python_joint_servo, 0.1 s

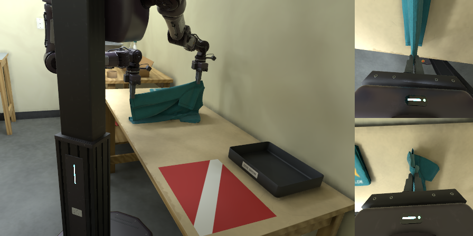R joints 56 -7 6 27 50 -79 -4, 663 -229 1004, 0 0 -100, -69 -72 0, 4. L joints -5 9 -42 106 22 -98 -23, 343 39 948, 0 1 -100, -69 -72 0, 4. Torso joints 932. Base. Camera -838 -573 1346, 89 27 -36, 32 -94 9
right.servo_j([0.978, -0.115, 0.099, 0.475, 0.879, -1.378, -0.068])
right.gripper.move(0.004)
left.servo_j([-0.087, 0.151, -0.727, 1.856, 0.386, -1.702, -0.407])
left.gripper.move(0.004)
torso.move(0.932)
base.move(0.000, 0.000, 0.000)

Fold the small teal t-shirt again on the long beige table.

right.servo_j([0.969, -0.115, 0.092, 0.492, 0.895, -1.388, -0.082])
right.gripper.move(0.001)
left.servo_j([-0.087, 0.152, -0.729, 1.856, 0.386, -1.702, -0.406])
left.gripper.move(0.002)
